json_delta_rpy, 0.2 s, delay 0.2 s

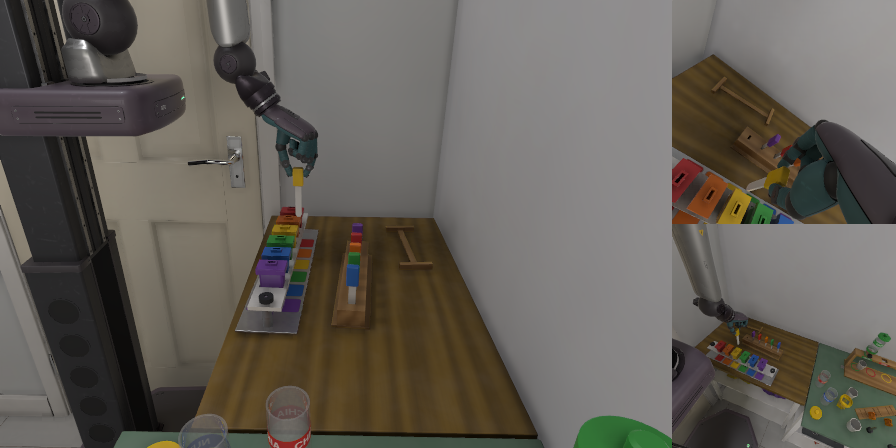R 399 -1 226, -2 -1 -100, 99 -10 -1, 8, tips 15 30 124, 15 62 125, 7 45 63, -10 42 57, -22 41 52. Camera 438 -843 493, 4 91 -42, 100 -4 1

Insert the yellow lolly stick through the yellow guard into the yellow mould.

{"arm": {"position": {"x": -1.3, "y": 0.1, "z": -2.2}, "grip": 0.00}}
